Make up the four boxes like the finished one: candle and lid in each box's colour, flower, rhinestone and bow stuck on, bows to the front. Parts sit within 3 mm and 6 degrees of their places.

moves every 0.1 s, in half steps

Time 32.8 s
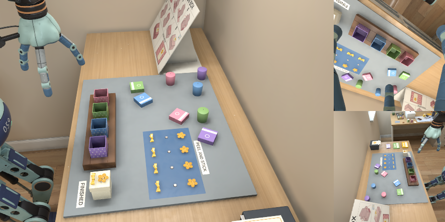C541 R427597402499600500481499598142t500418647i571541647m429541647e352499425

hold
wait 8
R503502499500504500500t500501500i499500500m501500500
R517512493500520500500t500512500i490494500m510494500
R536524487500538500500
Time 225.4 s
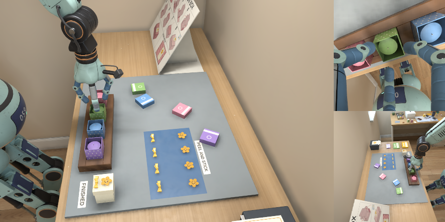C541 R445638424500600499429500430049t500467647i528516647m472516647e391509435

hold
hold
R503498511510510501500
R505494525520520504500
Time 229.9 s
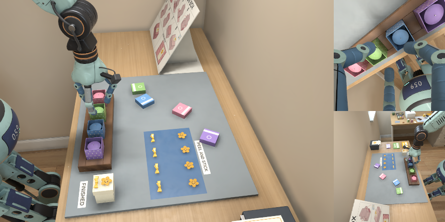C541 R449629408500600500413500450050t500467647i529517647m472516647e388506414

B497465501
B497468500
B497472500
B498476500
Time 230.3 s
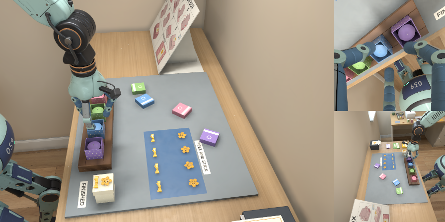C541 R450629394500600500413500450050t500467647i529517647m472516647e389506399

B499481500
B499486500
B499491500
hold
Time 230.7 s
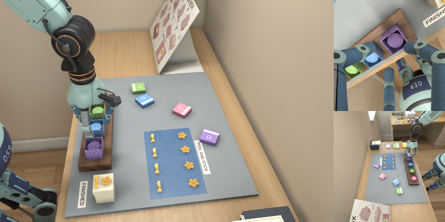C541 R451629388500600500413500450050t500467647i529517647m472516647e390506393

hold
hold
hold
hold
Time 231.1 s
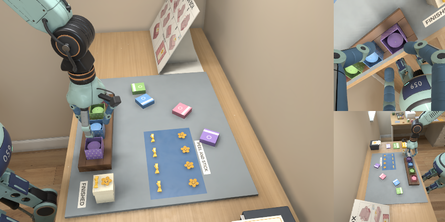C541 R451629388500600500413500450050t500467647i529517647m472516647e390506393

R530508525500494500500t500498500i501500500m499501500
R565518553500488500500t500488500i510506500m489506500
R588528573500482500500t500488500
R600530581500480500500
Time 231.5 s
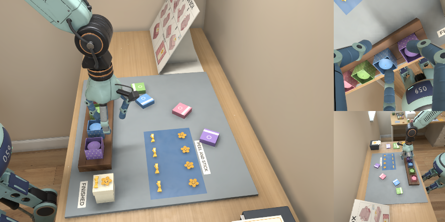C541 R463633397499600500417499443065t500459647i535520647m465520647e400511396

R605532585501478498500
R605532585501478498500
R605530585501478498500
R605530585503480499500
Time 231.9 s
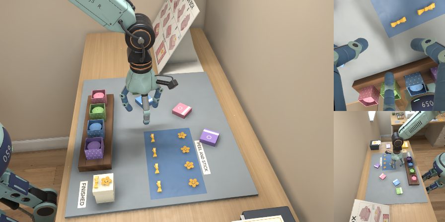C541 R486639415499600499428499431073t500455647i538522647m461522647e418525404

R604532587503480499500
R603532584501480498500
R595536575501480498500
R580538564501482498500
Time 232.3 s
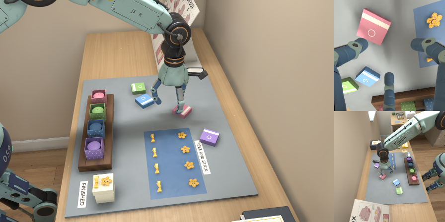C541 R507646433499600499439499421073t500455647i538522647m461522647e433547413

R548532539501490496500
R520522515501496496500
R506510502
hold
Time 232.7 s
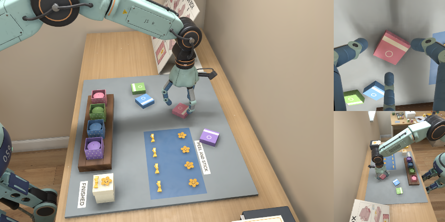C541 R514651438500600500443500418073t500455647i538522647m461522647e437556416

hold
hold
R501508498
R501516498501500503500
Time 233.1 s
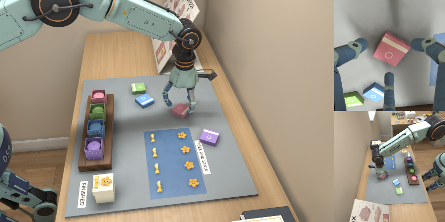C541 R514652438500600500443500418073t500455647i538522647m461522647e437557416

R501522498
R500524500500500500500
R500522500
R500516500
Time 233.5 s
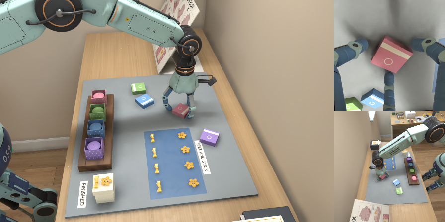C541 R514657438499600500443500418073t500455647i538522647m461522647e438560416

hold
R500502500
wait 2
Rt500505500i496497500m505498500
hold
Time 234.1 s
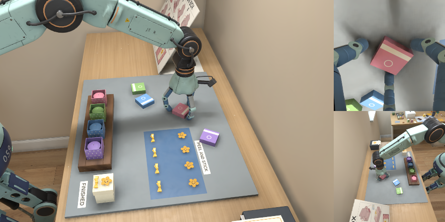C541 R514658438500600500443500418070t500457647i537521647m463522647e438560416

Rt500505500i496497500m505497500
Rt500506500i495497500m505497500
Rt500506500i495498500m505497500
Rt500506500i495498500m505497500
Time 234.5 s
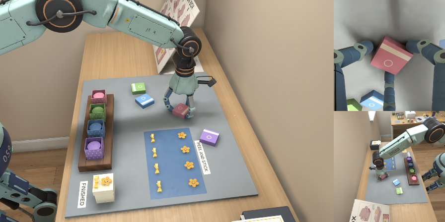C541 R514658438500600500443500418057t500465647i532518647m468518647e438560416

Rt500506500i495497500m505497500
Rt500506500i499500500m501500500
Rt500506499m501500499
Rt500506500i500501499
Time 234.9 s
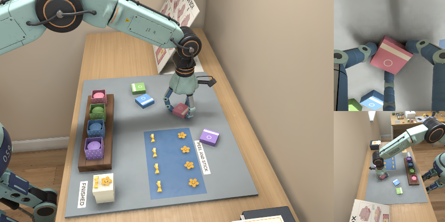C541 R514658438500600500443500418053t500471647i532518647m468518647e438560416

Rt500503499i493496498m507496498
Rt500504498i489493497m511494497
Rt500503498i490495498
Rt500504498i491497498m509496498
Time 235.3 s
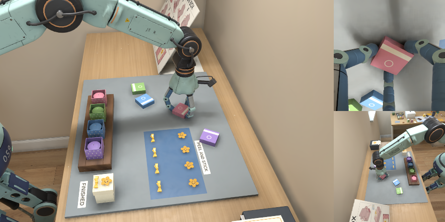C541 R514658438500600500443500418049t500472646i531516647m470516647e438560416

Rm509497498
hold
Ri492497498
R500498500500498500500
R496488501500490500500
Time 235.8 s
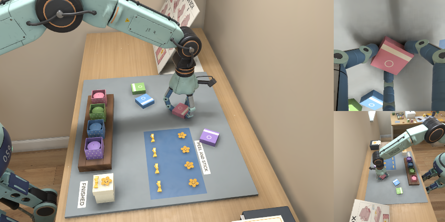C541 R514658438500600500444500417049t500473646i531517647m470516647e438560416

R487478502500476500500
R470472503500450500500
R453472501500426500500
R444474503500414500500
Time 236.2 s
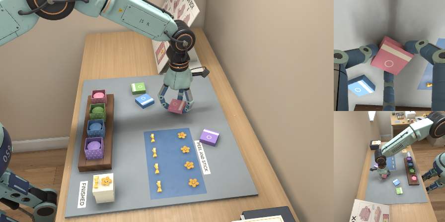C541 R508652438500600500476500403049t500473646i531517647m470516647e434551416

R442478504497410501500
R442480504497408501500
R440480503499406502500
R440478503499406502500
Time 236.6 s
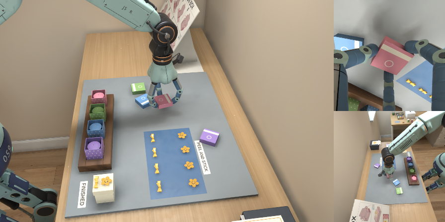C541 R495648439500600500543500410049t500473646i531517647m470516647e426538416

R440478503499406502500
R440480503499406502500
R440480503499406502500
R442480504500408500500
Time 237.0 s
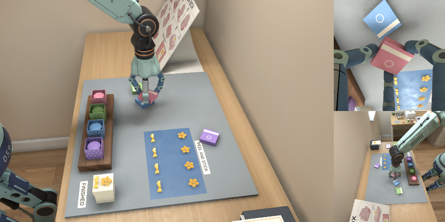C541 R482643440500600499591500459049t500473646i531517647m470516647e418528415

R440480503500406500500
R441480502497406501500
R440480503497406501500
R440480503499408502500
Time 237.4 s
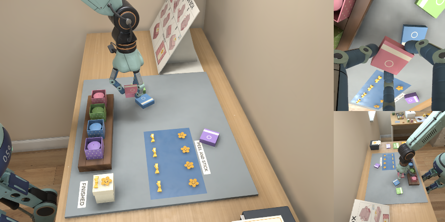C541 R469639441501600499596499528049t500473646i531517647m470516647e409520414

R440480503499406502500
R440482503497406501500
R440484503498408499500
R440488503500408500500
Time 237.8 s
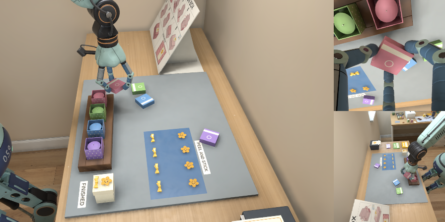C541 R457635441501600499562500578049t500473646i531517647m470516647e399513412

R441492502499410502500
R447502502499418502500
R457510503499432502500i492496498m509496498
R474516502500456500500
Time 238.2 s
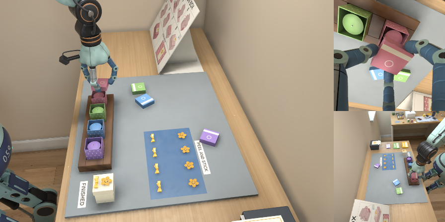C541 R444635442501600500498500600049t500473646i531517647m470516647e393509411

R489518503500478500500
R496514501499490502500
hold
hold
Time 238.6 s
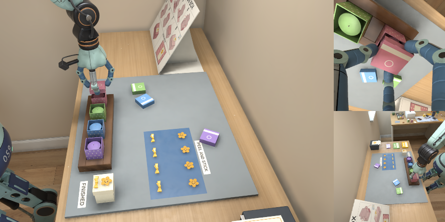C541 R443638442500600500487500599049t500472646i531516647m470516647e394510412

hold
R498502499497502495500
R494504500493504489500
R490508499492504487500
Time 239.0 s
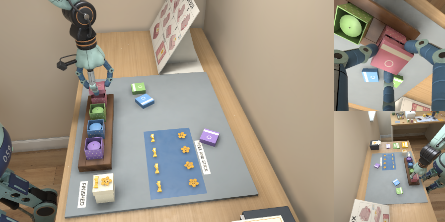C541 R442638442504600498488503599049t500472646i531516647m470516647e393509412

R492508499492504487500
R496510501492502487500
R499510504492500491500
R499510502
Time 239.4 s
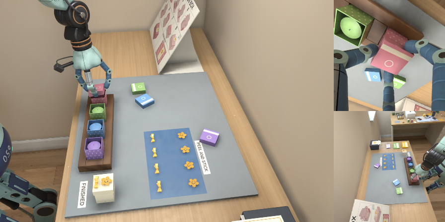C541 R441640442513599491491510599049t500472646i531516647m470516647e392510414

R503508499
R504504495
R504504495503500503500
R504504495508500509500
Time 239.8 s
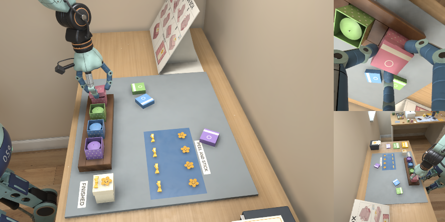C541 R442642441511599493490508599049t500472646i531516647m470516647e393510415

R506506496511500512500t500503500m508495498
R505508497512500514500
R503510499509500511500
R501510498506500508500
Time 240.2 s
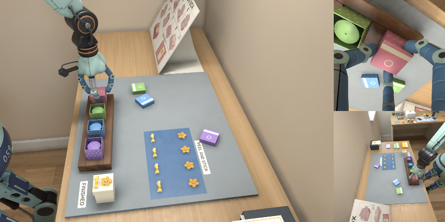C541 R442643441503600500490501600049t500472647i531516647m469515647e396511413

R500510500
R500510500
R500510500
R500508500
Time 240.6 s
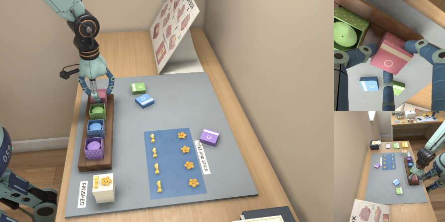C541 R442646441501600501490499600049t500472647i531516647m469515647e398513414

R500506500
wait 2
Rt500503499i495497499m507498498
Rt500501500i498499500m502499500
Rt500499500i501501500m499501500
Rt500497500i503502500m497502500
Rt500495500i504503500m496503500
Rt500484500i512508500m489508500
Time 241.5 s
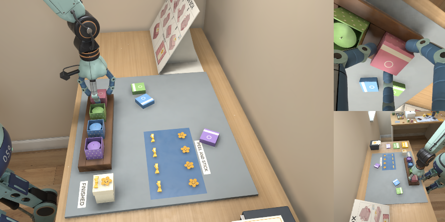C541 R442646441501600501490499600055t500469647i534517647m467517647e399513414

Ri508506500m493506500
Ri503503500m496504500
hold
Rt500496500
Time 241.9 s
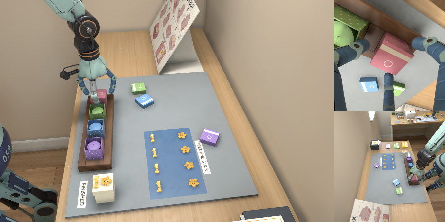C541 R442646441501600501490500600073t500457647i540522647m460522647e399513414

Rt500496500i499500500
Rt500495500
R501496498
R500466500502504501500t500495500
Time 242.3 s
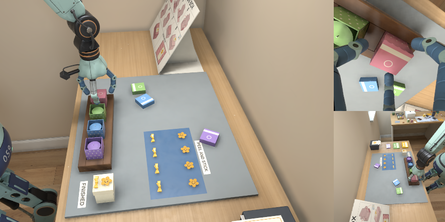C541 R442646441501600500490500600074t500456646i539522647m460522647e398513414

R502438501502514501500t500496500
R508440507500532500500t500499500
R516460516500552500500t500502501
R524478523500568500500t500503501
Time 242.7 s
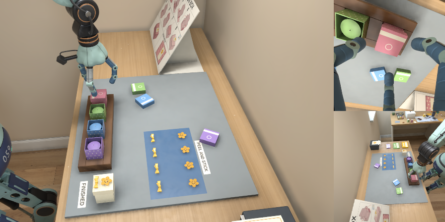C541 R443635442501600501507499600076t500452646i539522647m460522647e393509411

R529490526499578502500t500502500
R530500529501584503500
R532506531502590501500
R532512530500590500500
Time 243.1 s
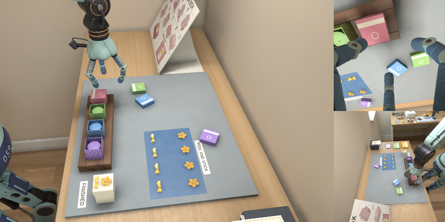C541 R451633449501600500569500572075t500455647i539523647m460522647e397512414

R532514530500592500500
R532516531502594501500
R532518531503594499500
R532520530501594498500
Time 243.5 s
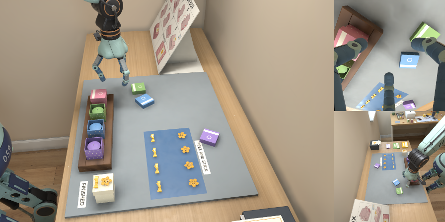C541 R458637455500600499599500512075t500455647i539523647m460522647e403518419

R532522530500594500500
R532522530502592501500
R534522530503592499500
R534522530503592499500
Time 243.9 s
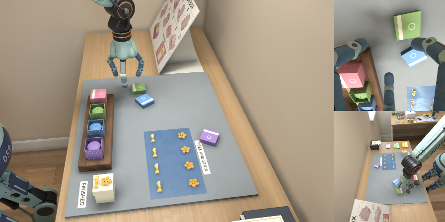C541 R464641461499600499588500452075t500455647i539523647m460522647e410525424

R532522531502590501500
R532528531502590501500
R529530528501582498500
R519528519501556498500
